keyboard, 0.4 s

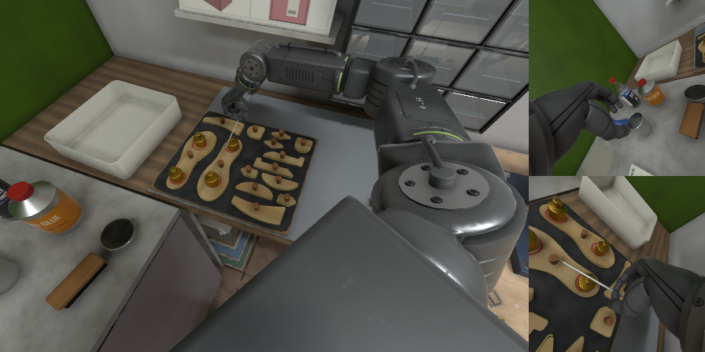R -76 493 530, 16 98 -7, -90 18 39, 0, tips 14 33 91, 16 44 92, 6 37 59, -8 34 53, -18 33 48. L -483 318 -23, -14 94 31, 40 34 -85, 30, tips 13 -18 105, 20 -61 106, 6 -61 106, -8 -34 55, -18 -33 50. Base. Head -40 56. Camera 601, 0 83 56, 100 0 0

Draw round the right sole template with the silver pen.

R> a51 r10 s26 i9 q28 l7
